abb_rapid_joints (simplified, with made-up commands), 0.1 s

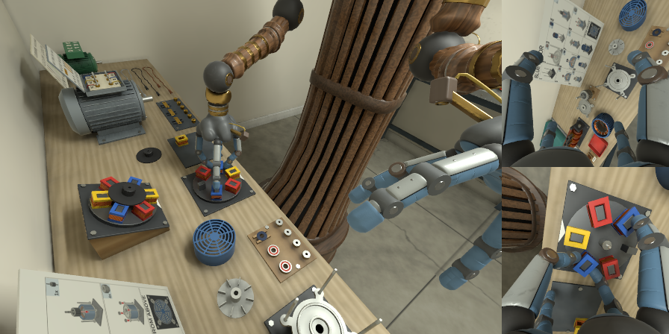R joints 0 -1 -16 82 5 -73 53, 525 -79 48, 10 13 -99, 78 -62 0, 30, tips 0 -25 179, 115 0 177, 0 25 179, -115 0 177. L joints 15 4 20 111 28 -88 26, 634 455 355, 61 -17 -77, -50 -84 -20, 195, tips 0 110 179, 110 0 179, 0 -110 179, -110 0 179. Torso joints 706. Base. Camera 877 418 590, -53 -52 -67, -75 66 8
T_ROB_R: MoveAbsJ [-0.4,-1.4,-16.0,82.0,5.1,-72.9,53.5], v10, fine, tool0;
T_ROB_R: g_MoveTo 30.4;
T_ROB_R: Set_thumb [0.0,-25.2,179.4];
T_ROB_R: Set_index [115.2,0.0,177.4];
T_ROB_R: Set_middle [0.3,24.9,179.2];
T_ROB_R: Set_ring [-115.4,0.0,176.6];
T_ROB_L: MoveAbsJ [15.2,3.7,20.3,111.5,28.4,-88.2,25.7], v10, fine, tool0;
T_ROB_L: g_MoveTo 195.4;
T_ROB_L: Set_thumb [0.0,109.8,178.8];
T_ROB_L: Set_index [109.9,0.0,178.8];
T_ROB_L: Set_middle [0.0,-109.8,178.8];
T_ROB_L: Set_ring [-109.9,0.0,178.8];
Set_torso [706.1];
Set_base [0.0,0.0,0.0];

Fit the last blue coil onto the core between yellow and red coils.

T_ROB_R: MoveAbsJ [-0.1,-2.0,-15.7,84.9,4.6,-75.7,52.7], v150, fine, tool0;
T_ROB_R: g_MoveTo 38.4;
T_ROB_R: Set_thumb [0.0,-31.2,178.4];
T_ROB_R: Set_index [124.2,0.0,173.4];
T_ROB_R: Set_middle [0.3,30.9,178.2];
T_ROB_R: Set_ring [-124.4,0.0,172.6];
Set_base [0.2,0.2,0.0];
